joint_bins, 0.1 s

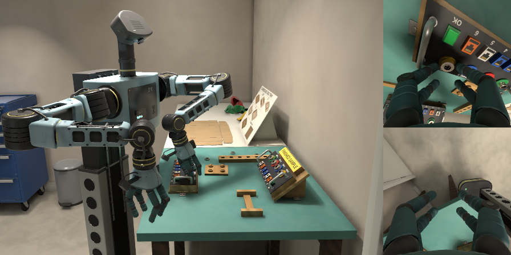R joints 104 93 -108 122 87 -87 -145, 364 -390 112, 0 0 -100, -99 11 0, 38, tips 18 -27 131, 19 27 131, -19 26 131, -19 -26 131. L joints 95 7 -110 120 -102 88 -107, 307 21 58, 21 24 -95, -76 66 0, 29, tips 18 23 131, 19 -23 131, -19 -23 131, -19 23 131. Torso joints 720. Base. Camera 819 -1061 561, -41 87 -26, 91 42 -3

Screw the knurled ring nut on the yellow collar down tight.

128 128 128 128 128 128 128 86 128 128 128 128 128 128 128 128 128 128 128 128 124 130 132 121 138 131 159 69 128 128 128 128 128 128 128 128 128 128 128 128 128 128 128 128
